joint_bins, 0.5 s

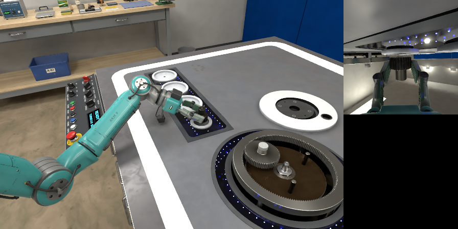R joints 13 29 82 -55 -75 -123, 983 -340 46, 26 -87 -43, 96 29 0, 47. Camera 322 -559 538, 73 37 -58, 42 -91 -5

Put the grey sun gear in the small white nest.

128 127 124 127 131 132 99
